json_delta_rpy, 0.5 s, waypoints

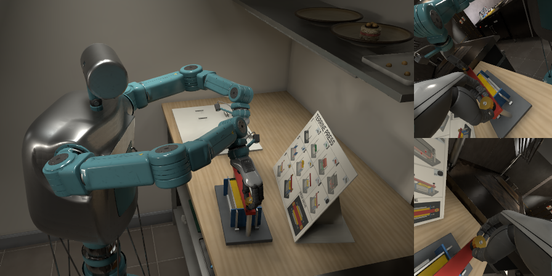R 564 -111 160, 0 0 -100, 50 -87 0, 24, tips 14 26 124, 24 65 125, 6 65 125. L 508 134 158, 0 1 -100, -10 99 1, 24, tips 15 -27 124, 24 -67 125, 6 -66 126. Base. Camera 545 -1025 893, -11 86 -50, 99 12 0

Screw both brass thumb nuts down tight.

{"right": {"position": {"x": 1.3, "y": -0.2, "z": 0.8}, "rotation": {"roll": -0.1, "pitch": 0.1, "yaw": -17.1}, "grip": 0.30, "thumb": {"thumb_x": 0.5, "thumb_y": -2.5, "thumb_z": 0.2}, "index": {"index_x": -0.1, "index_y": 2.3, "index_z": 0.1}, "middle": {"middle_x": 0.0, "middle_y": 3.2, "middle_z": 0.3}}, "left": {"position": {"x": -0.7, "y": 0.5, "z": -0.7}, "rotation": {"roll": -0.1, "pitch": 0.3, "yaw": -17.3}, "grip": 0.30, "thumb": {"thumb_x": 0.1, "thumb_y": 3.0, "thumb_z": 0.3}, "index": {"index_x": 0.2, "index_y": -2.5, "index_z": 0.3}, "middle": {"middle_x": -0.1, "middle_y": -2.4, "middle_z": 0.6}}}
